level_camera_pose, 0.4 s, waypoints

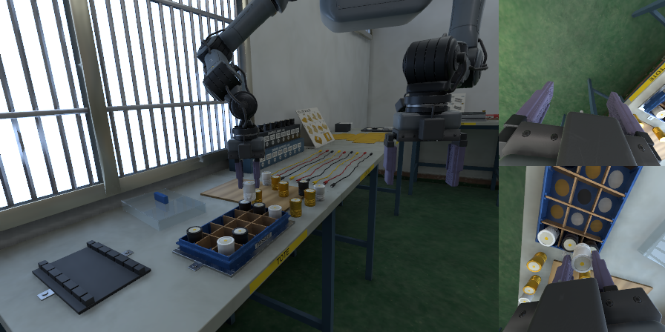R -14 221 716, 1 100 0, -99 1 10, 34. L 313 162 497, 0 100 0, -96 0 27, 94. Base. Camera 332, -1 24 97, 100 6 0
R497555429501600500401501510034 L578540374500600500404500527094 B500500500

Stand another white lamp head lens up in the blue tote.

R495556416500600500401500510024
